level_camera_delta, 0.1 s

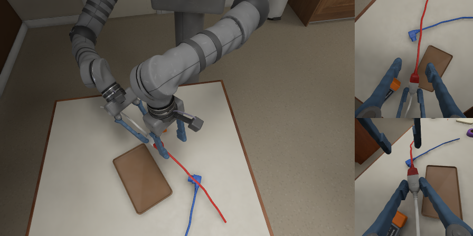R -114 610 307, 57 63 -52, -67 0 -74, 26. L -31 563 251, 10 99 -14, -68 -3 -73, 59. Camera 763, -3 85 52, 100 3 0

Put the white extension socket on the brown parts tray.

R475528464498520499475 L514490489498505500500
